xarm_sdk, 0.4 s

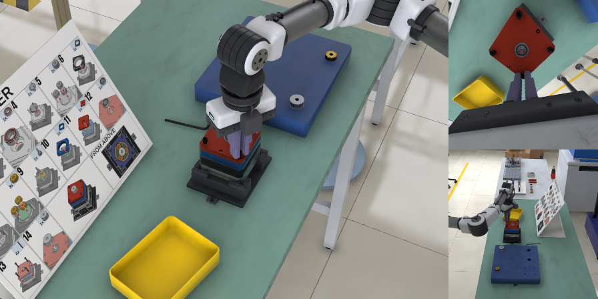R 668 278 120, 0 1 -100, -43 -90 -1, 8. Camera 203 979 1024, 39 -55 -73, -81 -59 1
arm.set_servo_cartesian([668.5, 277.6, 120.0, -179.6, 0.4, -25.8])
arm.set_gripper_position(64)

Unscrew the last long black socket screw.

arm.set_servo_cartesian([668.6, 277.5, 121.4, -179.6, 0.4, -0.4])
arm.set_gripper_position(0)
